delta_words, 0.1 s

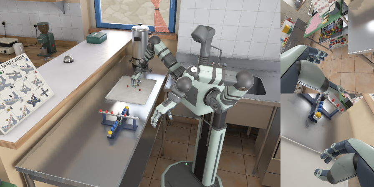R -34 881 1712, 0 100 -1, -67 -1 -74, 22, tips 12 22 104, 20 56 105, 6 57 105, -8 34 55. L 102 650 905, 0 100 0, 90 0 43, 81, tips 13 10 103, 18 -89 104, 3 -89 105, -11 -90 102. Base. Camera 1005, 0 49 87, 100 0 0

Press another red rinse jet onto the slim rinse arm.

R right 10 down 14 away 54 cw 2t500501500i500500500m500500500r500500500 L right 0
